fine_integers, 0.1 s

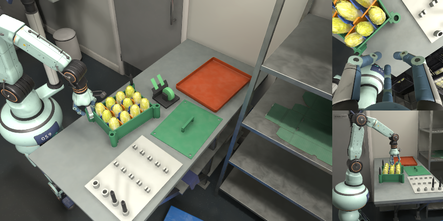R 333 130 228, 0 1 -100, 20 -98 -1, 32, tips 0 -24 147, 21 12 147, -21 12 146. Base. Camera 1125 -289 1152, -42 53 -74, 78 62 1
33252,12955,22795,-31131,-3154,30,3190,0,-2426,14676,2052,1210,14670,-2069,1169,14633,0,0,0

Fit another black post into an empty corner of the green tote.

37753,10518,22895,-31243,-2753,-47,3194,0,-2430,14673,2057,1224,14665,-2076,1182,14629,1,7,0
